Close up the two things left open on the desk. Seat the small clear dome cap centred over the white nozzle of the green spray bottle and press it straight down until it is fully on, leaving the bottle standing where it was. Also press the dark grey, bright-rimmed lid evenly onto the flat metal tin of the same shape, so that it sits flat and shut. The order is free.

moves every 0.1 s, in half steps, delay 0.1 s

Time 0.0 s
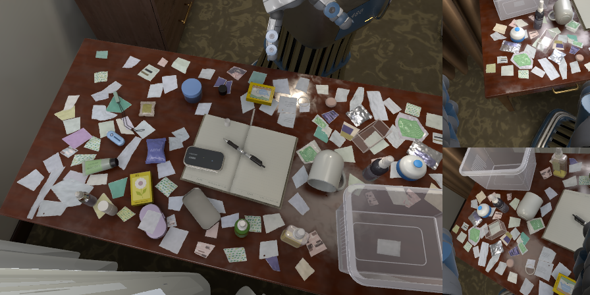C568 R534621357538566435409540487114t500428616i515570617m485570617e526537452 L651628398472563428407500536115t500572616i515429617m485429617e654540491

hold
R492508496500502503500t500505500i500494500m500494500
R477520488502504506500t500511500i500488500m500488500
R461532478503504510500t500511500i500489500m500489500
R447544471501506514500t500506500i500498500m500498500
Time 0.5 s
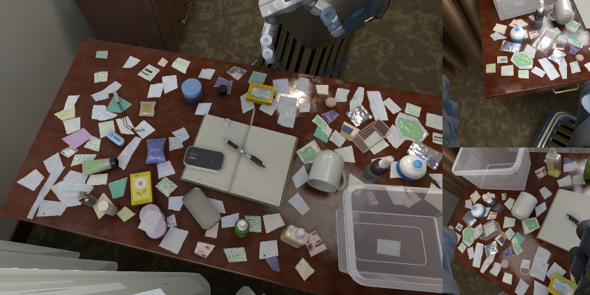C568 R531624356534567435408537489104t500435617i515562618m485562618e526537450 L651628398472563428407500536115t500572616i515429617m485429617e654540491

R436552467503508516500t500506501i500496501m500496501
R432556465504510517500t500501499i500499499m500499499
R431558464504510520500t500502499i500497499m500497499
R433558462504510520500i500498499m500498499
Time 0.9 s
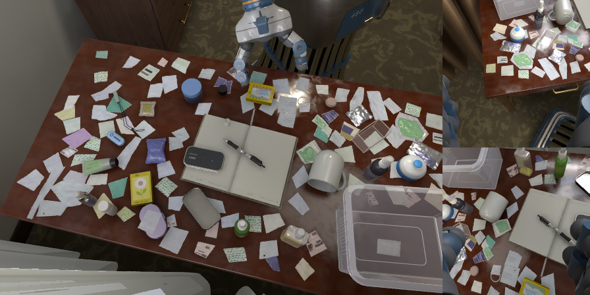C568 R517636348522572434403525496094t500441617i515558618m485558618e522540436 L651628398472563428407500536115t500572616i515429617m485429617e654540491

R431558464502510519500t500509501i500494501m500494501
R431558464502510519500t500501500i500499500m500499500
R432558465502510519500t500499500
R434560467502510519500
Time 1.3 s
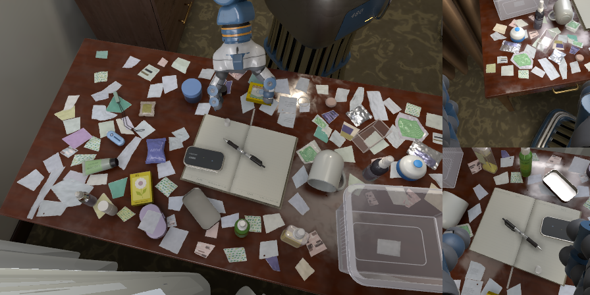C568 R502649339506576435401511503088t500445617i515555618m485555618e519546420 L651628398472563428407500536115t500572616i515429617m485429617e654540491

R438566466503510516500
R442570467501508514500
R447574471501506514500
R453578474502506512500
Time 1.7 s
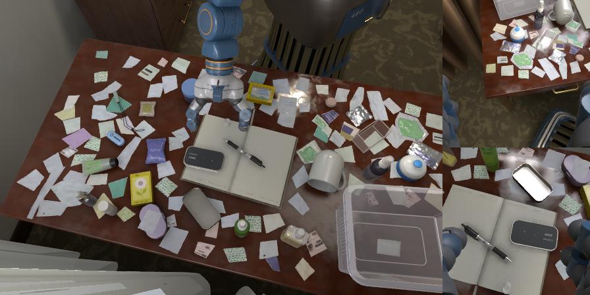C568 R489665332493577437400499509091t500442616i515556618m485556618e516557404 L651628398472563428407500536115t500572616i515429617m485429617e654540491

R459576479502506509500
R466570481501504507500
R474556485499502506500
R482538491
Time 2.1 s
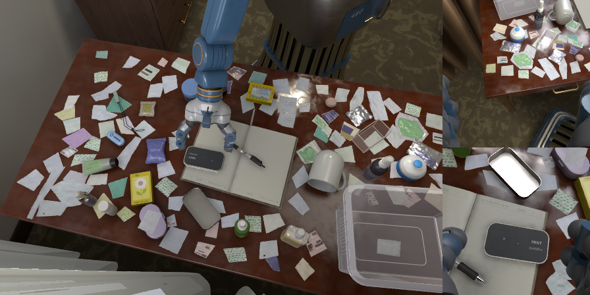C568 R481681327486578439401492512091t500442616i515556618m485556618e516571390 L651628398472563428407500536115t500572616i515429617m485429617e654540491

R491520495498502501500
hold
hold
hold
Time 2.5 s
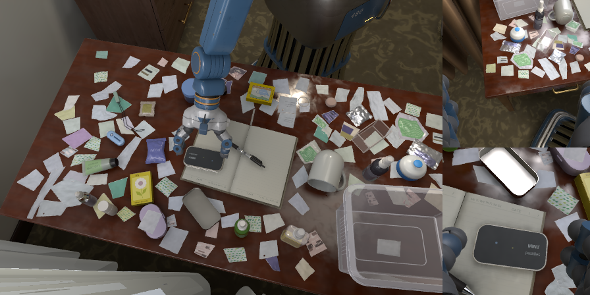C568 R479685326485577438401491513091t500442616i515556618m485556618e516577386 L651628398472563428407500536115t500572616i515429617m485429617e654540491

R498518501e495514494
R497536503e494528487
R497540503e496534483
R500536500e499532483
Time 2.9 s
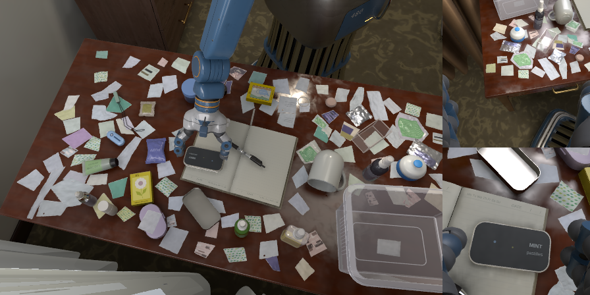C568 R478690327485577439401491513091t500442616i515556618m485556618e516580385 L651628398472563428407500536115t500572616i515429617m485429617e654540491

R500530500
R498526501
R498522501
R498518501
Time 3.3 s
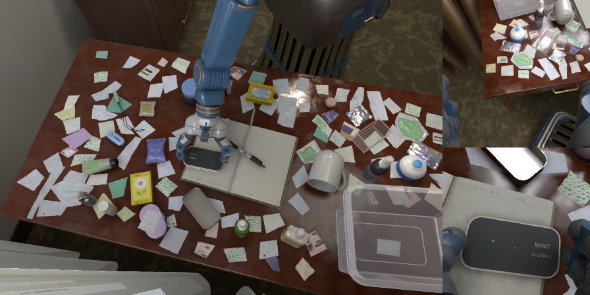C568 R478697327485577438401491513091t500442616i515556618m485556618e515586382 L651628398472563428407500536115t500572616i515429617m485429617e654540491

hold
R500502500
Rt500502500i500498500m500498500
Rt500508500i500492500m500492500
Rt500511500i500489500m500489500
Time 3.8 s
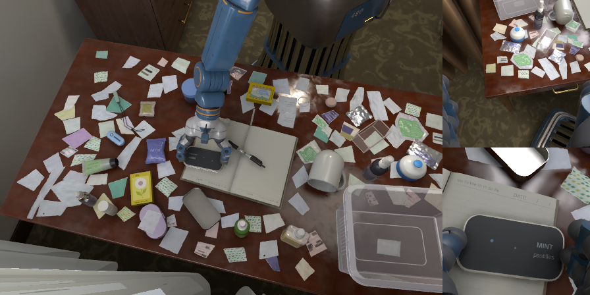C568 R478699327485577438401491513091t500442616i515556618m485556618e515588381 L651628398472563428407500536115t500572616i515429617m485429617e654540491

Rt500511500i500489500m500489500
Rt500504500i500494500m500500499
Rt500502500i500501500m500497500
Rt500505500i500501500m500494500
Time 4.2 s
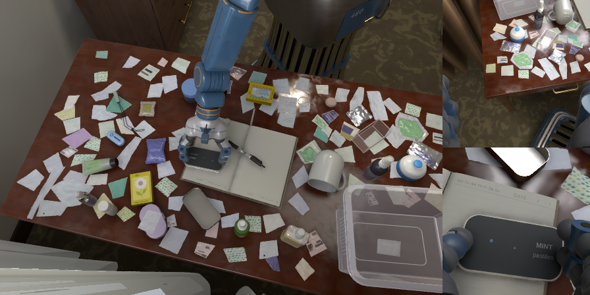C568 R478698326485577438401491513078t500448616i515545618m485553617e516588381 L651628398472563428407500536115t500572616i515429617m485429617e654540491

Rt500508500i500499500m500492501
hold
Ri500498500m500492500
hold
hold
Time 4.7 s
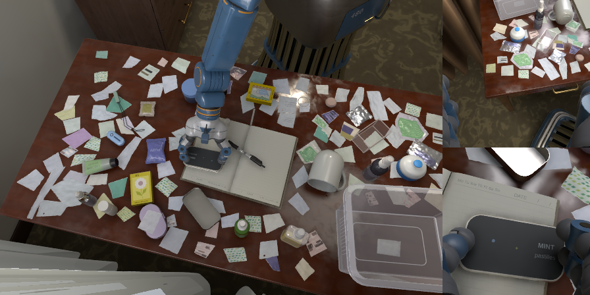C568 R478699327485577438401491513077t500449616i515545618m485554618e516588381 L651628398472563428407500536115t500572616i515429617m485429617e654540491

R498492501
R498482501
R502468499
R503458495500502500500
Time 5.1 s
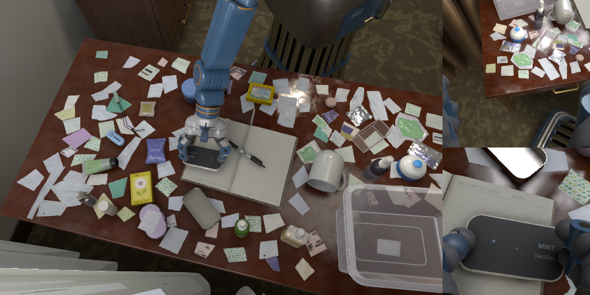C568 R478696327485577439401491513077t500450616i515545618m484554617e515586381 L651628398472563428407500536115t500572616i515429617m485429617e654540491

R506458482500514500500
R511468470500524500500
R518480459500530500500
R520488455500534500500
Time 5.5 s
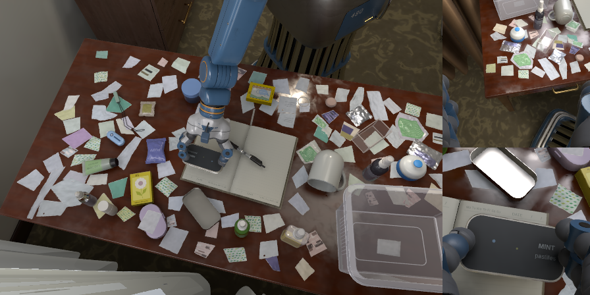C568 R480688322477577441404491526077t500450616i515545618m484554617e520580383 L651628398472563428407500536115t500572616i515429617m485429617e654540491

R519490453500536500500
R519492453501536502500
R519490453501534502500
R519490453500534500500
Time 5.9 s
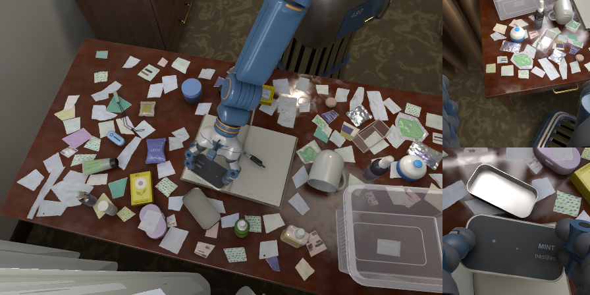C568 R484686312462578450414491550077t500450616i515544618m484554617e535583377 L651628398472563428407500536115t500572616i515429617m485429617e654540491

R517492458498532501500
R515492464498528501500
R511494473500520500500
R507496484500512500500
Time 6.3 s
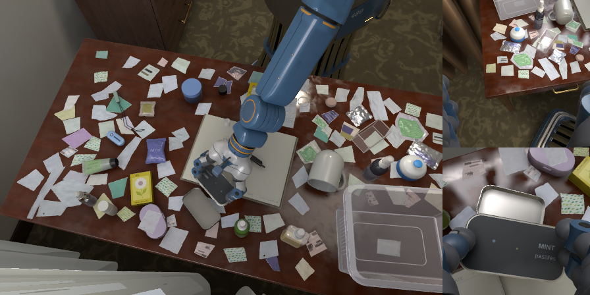C568 R488684303452577459428491569077t500450616i515544618m484554617e547590373 L651628398472563428407500536115t500572616i515429617m485429617e654540491

R502498493498506501500
hold
hold
hold
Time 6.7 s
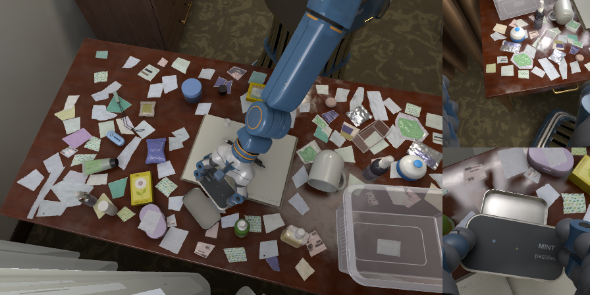C568 R489684301450577461431491572077t500450616i515544618m484554617e549592372 L651628398472563428407500536115t500572616i515429617m485429617e654540491

R488510492498500501500
R476520484496500501500e471526493
R465528477494498502500e462536492
R463528474491498502500e465542492
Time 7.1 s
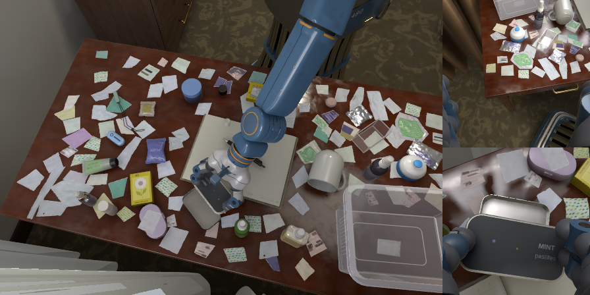C568 R485687299449576459431492572077t500450616i515544618m484554617e546595371 L651628398472563428407500536115t500572616i515429617m485429617e654540491

R467528476491498502500e471544493
R471526480493498504500e473540496
R480520485e480530498
R489516493497500500500
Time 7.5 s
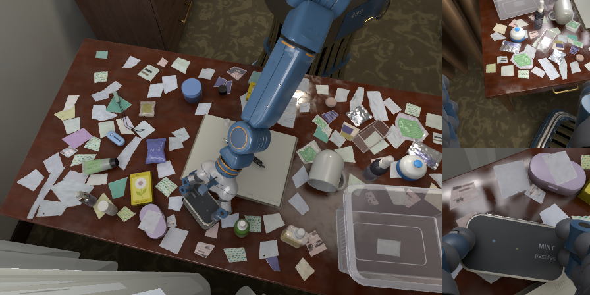C568 R478694293448573455430494571077t500450616i515544618m484554617e539605370 L651628398472563428407500536115t500572616i515429617m485429617e654540491

R496514498
R500514500
R500508497
R499502496
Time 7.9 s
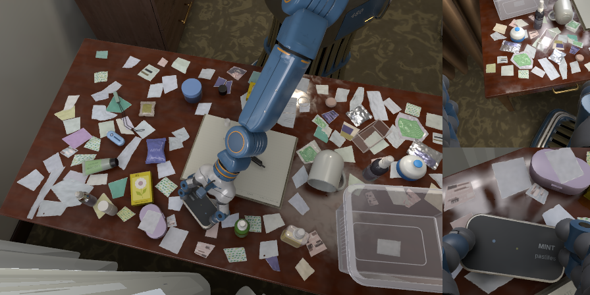C568 R478697293448572454430495571077t500450616i515544618m484554617e538609369 L651628398472563428407500536115t500572616i515429617m485429617e654540491

R499500496
R499500496e484500503
R499502496504498499500e468498506
R498500494507500496500e460500508
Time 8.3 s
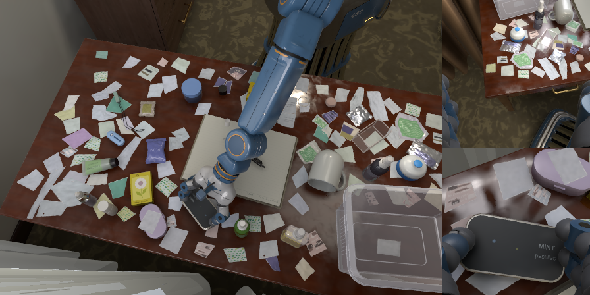C568 R478697291449573454430495571077t500450616i515544618m484554617e536610369 L651628398472563428407500536115t500572616i515429617m485429617e654540491

R498500494509500495500e462504508
R499502496511500494500
R499504498509500495500
R497504500506500498500
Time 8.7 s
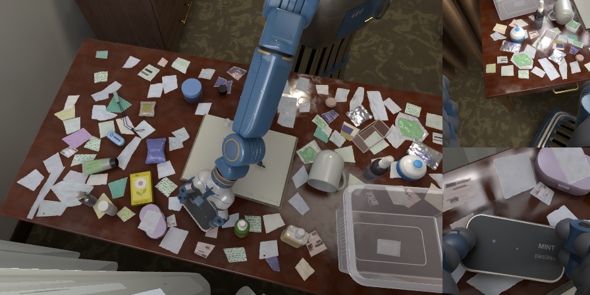C568 R477697290451577460430492571077t500450616i515544618m484554617e527611371 L651628398472563428407500536115t500572616i515429617m485429617e654540491

R500504500
hold
hold
hold
R501508502
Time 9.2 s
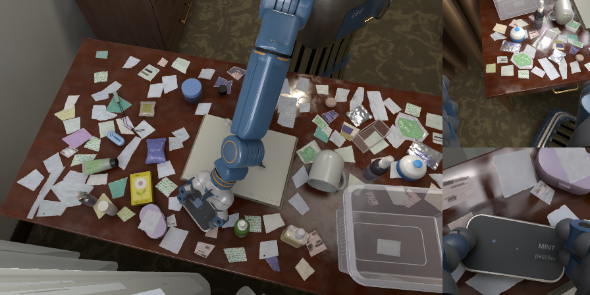C568 R477698290452578461429491570077t500450616i515544618m484554617e526612371 L651628398472563428407500536115t500572616i515429617m485429617e654540491

R501514502
R501520502
R498528501
R498534501
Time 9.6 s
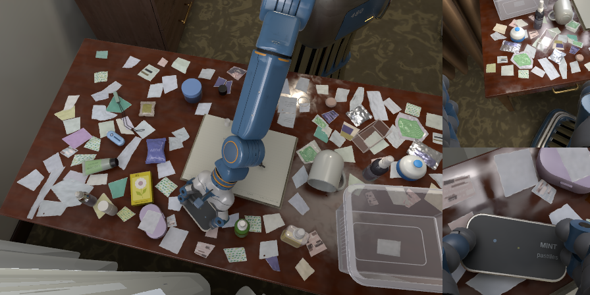C568 R477699290451578460429492570077t500451616i515544618m487556617e526613371 L651628398472563428407500536115t500572616i515429617m485429617e654540491

R498542504 L497500497
R498548504
R498554507
R498554507
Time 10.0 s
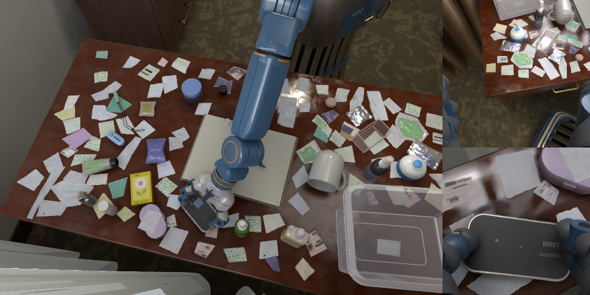C568 R477699289452577459429494571076t500452616i515544618m489558616e526615371 L651628399472563428407500536115t500572616i515429617m485429617e654540491

R498554507
hold
hold
R499542508
R499530508
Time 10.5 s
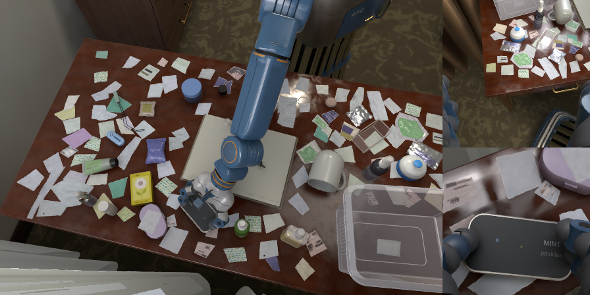C568 R477700289452577458429495571076t500453615i515544618m490558616e525616371 L651628399472563428407500536115t500572616i515429617m485429617e654540491

R499518508
R499506508
R499498506
R500492503t500505500m498489501
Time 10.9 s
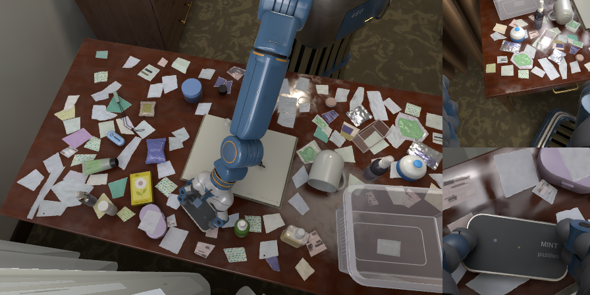C568 R477699290452578460429493570077t500451616i515544618m487556617e525613371 L651628398472563428407500536115t500572616i515429617m485429617e654540491

R500492503t500502500i500503500m499492501
Rt500496500i500508500m499497501
Rt500492500i500511500m500501500
Rt500492500i500510500m500503500
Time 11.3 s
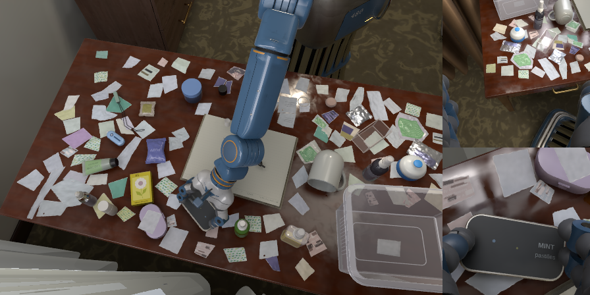C568 R477698290452578461429491570079t500449616i515548618m485553617e525612372 L651628398472563428407500536115t500572616i515429617m485429617e654540491

R500500500
Rm500502500
hold
R498496501
R497478503
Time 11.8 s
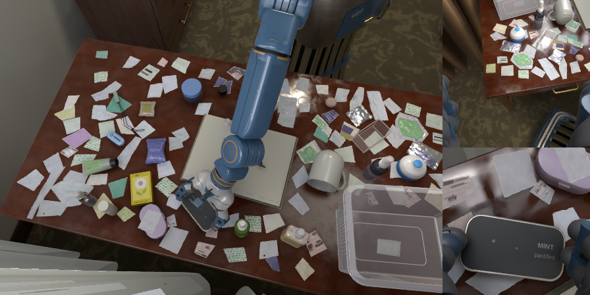C568 R477698290452578461429491570091t500442616i515556618m485556617e525612371 L651628398472563428407500536115t500572616i515429617m485429617e654540491

R495456507500498500500t500502500i500499500m500497500
R499446521501494502500t500508500i500493500m500492500e509432508
R508448540504488505500t500511500i500489500m500488500e526416510
R522462567506480508500t500511500i500489500m500488500
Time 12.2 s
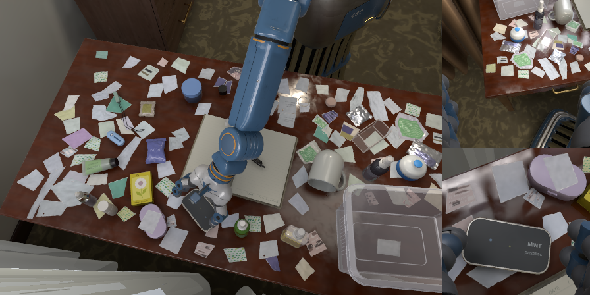C568 R476690293452578460428491569087t500444616i515555618m485554617e526603373 L651628398472563428407500536115t500572616i515429617m485429617e654540491

R533480590509474511500t500511500i500489500m500488500
R540488602510470510500t500512500i500489500m500488500
R540486602510470510500t500512500i500488500m500488500e638484500
R537484602510472512500t500512500i500488500m500488500e629504505
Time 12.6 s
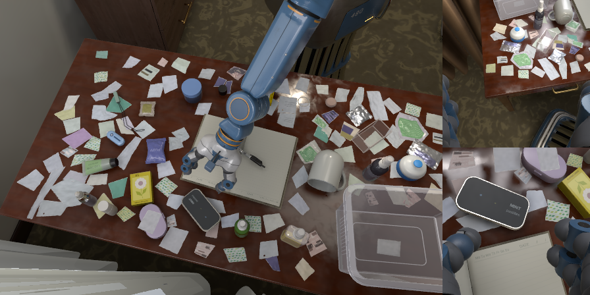C568 R483684311455578456417482553061t500457616i515542618m485540618e545587374 L651628398472563428407500536115t500572616i515429617m485429617e654540491

R536488600510472512500t500512500i500487500m500488500
R537494602510470512500t500503499i500497499m500498499
R537504599509472511500t500506498i500495498m500495498
R534518588508476509500t500504500i500495500m500497500
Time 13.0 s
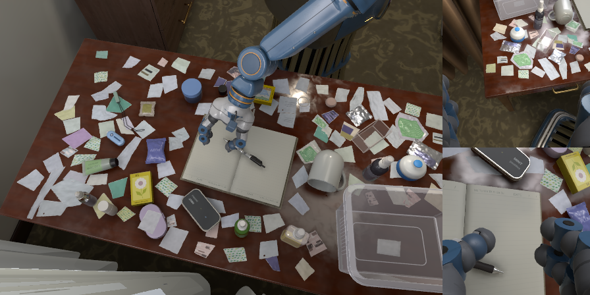C568 R491681333459577451410472532038t500469616i515530618m485529618e570589376 L651628398472563428407500536115t500572616i515429617m485429617e654540491

R528532575506480508500t500503500i500497500m500497500
R519532554505488506500t500504499i500496499m500496500
R512524537503492503500t500501500i500499500m500501500
R507512518t500503499i500497499m500499499
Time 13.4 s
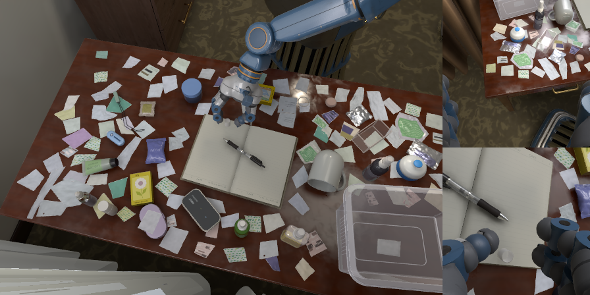C568 R497686350461577449408465517031t500473616i515527617m485526617e581600377 L651628398472563428407500536115t500572616i515429617m485429617e654540491

Rt500499501i500499501m500500501
Rt500501500i500499500m500499500
Rt500499501m500500501
R498502501
R494514502
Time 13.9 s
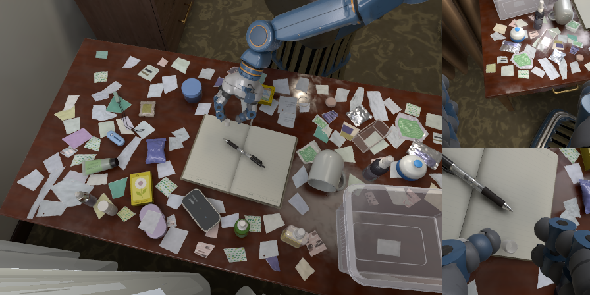C568 R498688352462577448408465515029t500474616i515525617m485526617e582602376 L651628398472563428407500536115t500572616i515429617m485429617e654540491

R488526502
R488530502
R493528501
R496526501
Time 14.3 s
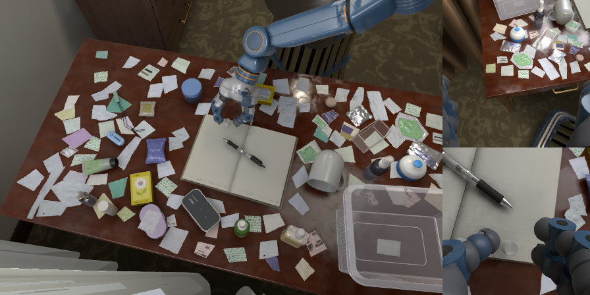C568 R496693352462577448408465515030t500473616i515525617m485526618e580607375 L651628398472563428407500536115t500572616i515429617m485429617e654540491

R498524501
R498522501
R500518500
R500510500
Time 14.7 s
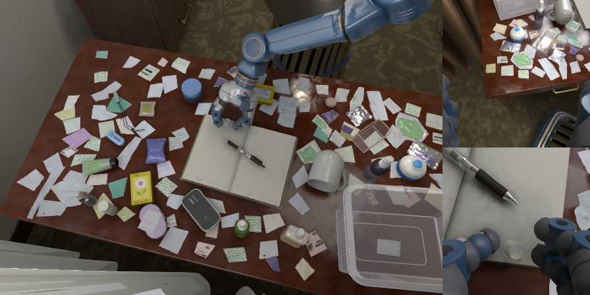C568 R496698352462577448408465515029t500474616i515525617m485526618e580612374 L651628398472563428407500536115t500572616i515429617m485429617e654540491

Rt500498500
Rt500504501i500495501m500494500
Rt500503501i500490501
Rt500503501i500495500m500494500
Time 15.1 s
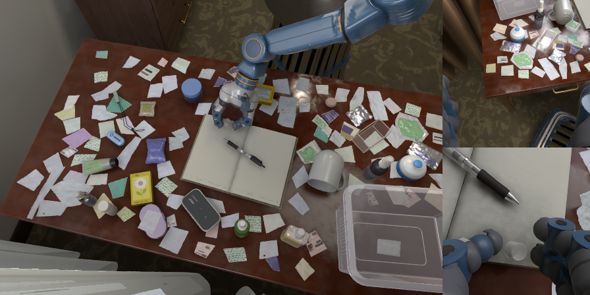C568 R496699352462577448408465515024t500477615i515524618m485524618e579613374 L651628398472563428407500536115t500572616i515429617m485429617e654540491

R498504501t500504500i500493499m500494499
Rt500504501m500494500
Rt500501500i500496499m500498499
Rt500503499i500495498m500496498
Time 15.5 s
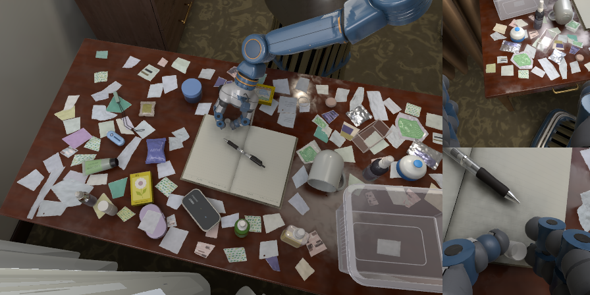C568 R496699352462577448408465515012t500482615i515517617m485518618e579613374 L651628398472563428407500536115t500572616i515429617m485429617e654540491

Rt500502498
Rt500502499
Rt500499500i500499500m500498499
hold
